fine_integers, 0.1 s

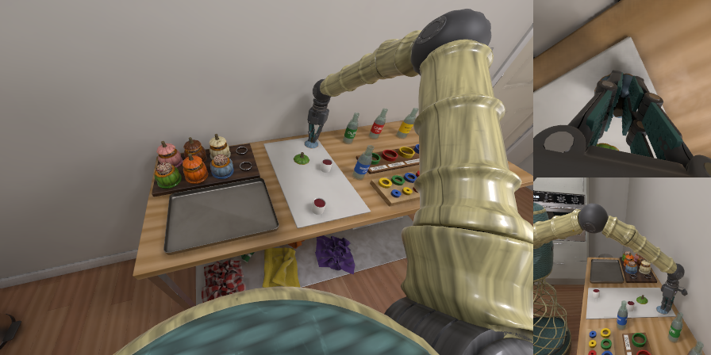R 884 -490 42, 0 1 -100, -73 -68 -1, 12. Base. Head -16 45. Camera 128 -24 620, 67 -20 -71, -28 -96 0
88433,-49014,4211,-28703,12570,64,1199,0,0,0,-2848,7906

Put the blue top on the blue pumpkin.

88335,-48839,5432,-28712,12582,62,991,0,0,-3,-2848,7906
